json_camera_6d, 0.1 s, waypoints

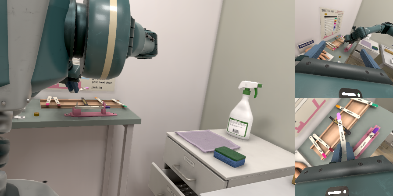R -300 -37 983, 4 64 77, 97 17 -20, 15. L -521 -184 718, 59 8 81, 78 20 -59, 110. Camera 318, 13 -97 -22
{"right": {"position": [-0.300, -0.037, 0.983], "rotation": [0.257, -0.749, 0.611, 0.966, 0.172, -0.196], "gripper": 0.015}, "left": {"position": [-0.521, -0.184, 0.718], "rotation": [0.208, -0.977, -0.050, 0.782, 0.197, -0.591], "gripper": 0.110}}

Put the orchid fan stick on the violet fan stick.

{"right": {"position": [-0.297, -0.036, 0.981], "rotation": [0.321, -0.737, 0.594, 0.942, 0.183, -0.281], "gripper": 0.008}, "left": {"position": [-0.521, -0.184, 0.718], "rotation": [0.208, -0.977, -0.050, 0.782, 0.196, -0.591], "gripper": 0.110}}
